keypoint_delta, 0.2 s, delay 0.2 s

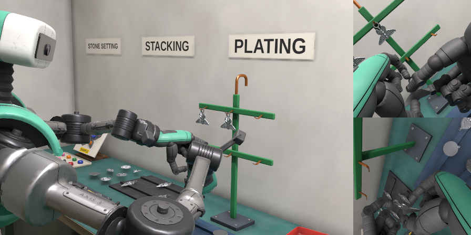R 45 315 1066, -36 0 93, 42 89 16, 14, tips 15 26 124, 15 68 125, 6 44 74, -9 40 66, -21 39 60. L 47 315 1086, 44 88 17, -82 47 -32, 25, tips 15 -19 107, 16 -75 108, 6 -45 63, -10 -43 56, -22 -42 51. Base. Camera 497, 0 17 99, 100 0 0

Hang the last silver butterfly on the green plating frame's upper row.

R500500500504508501496492498t500506500i500493500m500500500r500500500l500499499 L500500500511493505487507496t502483494i503517493m500500500r500500500l501500500 B500500500
